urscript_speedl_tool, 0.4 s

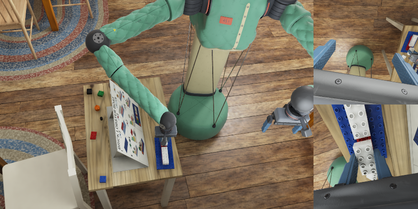R 106 1393 686, 0 100 0, -100 0 -7, 30. L 519 943 518, 0 100 0, -100 0 3, 110. Base. Camera 1467, 4 84 55, 100 -5 0

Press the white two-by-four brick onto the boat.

speedl(in_tool([0.006, 0.001, 0.046, -0.01, 0.02, 0.02]), a=5) # right
rq_move(255) # right
speedl(in_tool([0.000, 0.000, 0.000, 0.00, 0.00, 0.00]), a=5) # left
rq_move(0) # left
set_base([0.000, 0.000, 0.000])
